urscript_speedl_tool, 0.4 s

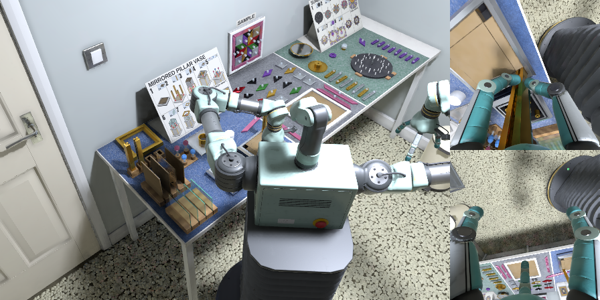R 702 1074 1040, 0 100 0, -100 0 5, 142, tips 0 -82 147, 71 41 147, -71 41 147. L 201 1262 1166, 0 100 0, 72 0 -69, 13, tips 0 7 146, 16 -8 146, -16 -8 146. Base. Camera 1329, 0 73 68, 100 -1 0

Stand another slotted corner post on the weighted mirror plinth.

speedl(in_tool([0.000, 0.000, 0.000, 0.00, 0.00, 0.00]), a=5) # right
rq_move(0) # right
set_thumb([0.000, 0.000, 0.000]) # right
set_index([0.000, 0.000, 0.000]) # right
set_middle([0.000, 0.000, 0.000]) # right
speedl(in_tool([0.000, 0.000, 0.000, 0.00, 0.00, 0.00]), a=5) # left
rq_move(194) # left
set_thumb([0.000, 0.048, 0.003]) # left
set_index([0.028, -0.021, 0.001]) # left
set_middle([-0.030, -0.018, 0.001]) # left
set_base([0.000, 0.000, 0.000])
